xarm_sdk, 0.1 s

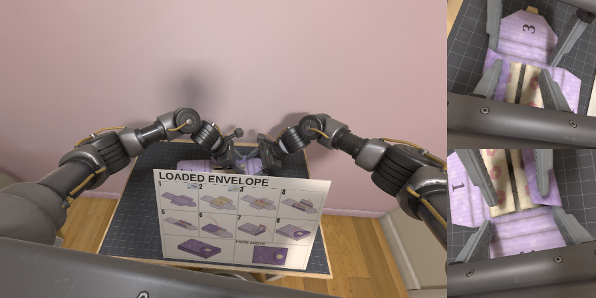R 543 -33 17, -12 62 -78, 98 19 0, 86. L 538 6 36, 8 -60 -80, -98 -19 5, 52. Base. Camera 122 11 672, 60 9 -80, 15 -99 0
right.set_servo_cartesian([543.1, -33.5, 16.6, 179.8, -38.9, 101.1])
right.set_gripper_position(661)
left.set_servo_cartesian([538.4, 6.1, 35.6, 176.8, -36.9, -77.0])
left.set_gripper_position(404)
base.move(0.0, 0.0, 0.0)

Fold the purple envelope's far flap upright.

right.set_servo_cartesian([540.1, -34.9, 6.5, 180.0, -38.2, 100.9])
right.set_gripper_position(666)
left.set_servo_cartesian([533.5, 5.3, 43.4, 176.9, -36.8, -77.1])
left.set_gripper_position(403)
